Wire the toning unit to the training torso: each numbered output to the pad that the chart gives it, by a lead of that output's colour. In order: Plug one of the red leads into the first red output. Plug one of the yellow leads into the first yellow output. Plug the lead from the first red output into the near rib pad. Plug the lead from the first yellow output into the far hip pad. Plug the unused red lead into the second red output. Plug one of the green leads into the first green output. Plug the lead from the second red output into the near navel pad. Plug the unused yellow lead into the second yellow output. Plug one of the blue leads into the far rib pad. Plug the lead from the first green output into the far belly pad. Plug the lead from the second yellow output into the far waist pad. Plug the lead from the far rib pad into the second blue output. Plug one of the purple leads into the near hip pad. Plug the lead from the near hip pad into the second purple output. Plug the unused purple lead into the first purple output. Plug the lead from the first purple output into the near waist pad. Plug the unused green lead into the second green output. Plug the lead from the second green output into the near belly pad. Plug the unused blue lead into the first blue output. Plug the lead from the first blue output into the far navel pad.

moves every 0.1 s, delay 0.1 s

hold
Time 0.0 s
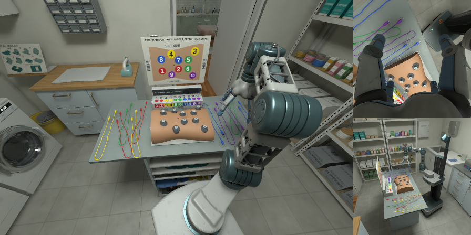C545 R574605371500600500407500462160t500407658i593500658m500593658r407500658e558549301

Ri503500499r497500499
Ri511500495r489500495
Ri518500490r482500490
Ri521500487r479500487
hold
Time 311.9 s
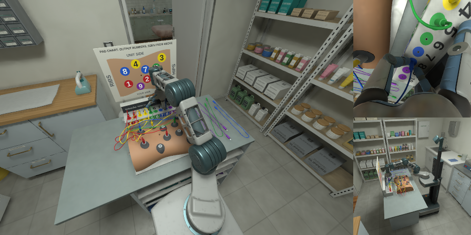C545 R479644425509599507492494600020t500480658i624500638m500520657r377500639e503572357

R510462501495505507500
R520466501494509508500r499500499e528511511
R541481500496519505500e537514507
R556495499499529502500
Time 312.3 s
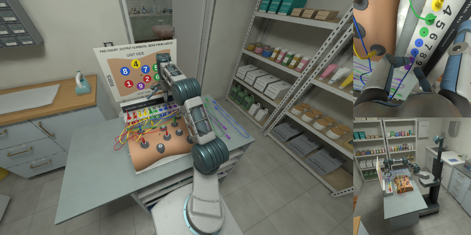C545 R488630425500600500508500600019t500481657i624500638m500519657r376500638e513573359

R562501499500533501500
R563506499499533500500
R562513500499532500500r498500498
R559521499500530500500r497500497
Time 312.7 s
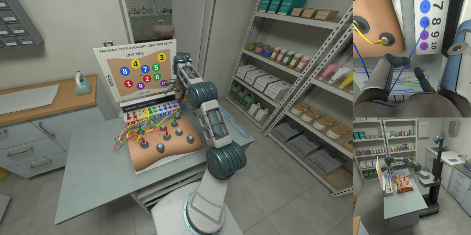C545 R514633425499600500554500584020t500480658i624500638m500519657r379500641e529577358

R555529499500528499500r495500495
R552534499500524499500r489500490
R545530499500518499500r479500482
R539522499500512500500r470500476
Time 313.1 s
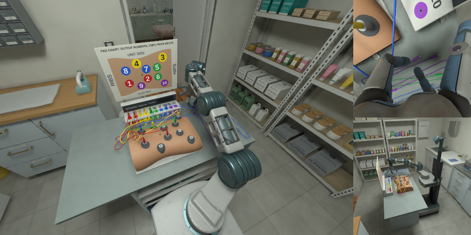C545 R531645425500600500582500558020t500480658i624500638m500519657r404500656e539590358

R530512499500505500500r461500470
R524506500r460500471
Rr453500461
Rr451500456
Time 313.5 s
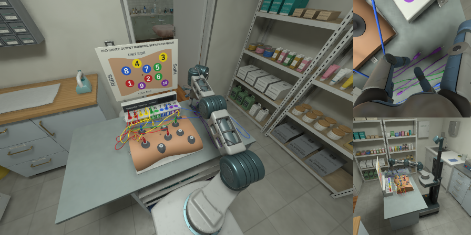C545 R534648425500600500587500549020t500480658i624500638m500519657r404500656e541592359

Rr450500452
R522501499r451500449
Rr451500446
Rr454500447
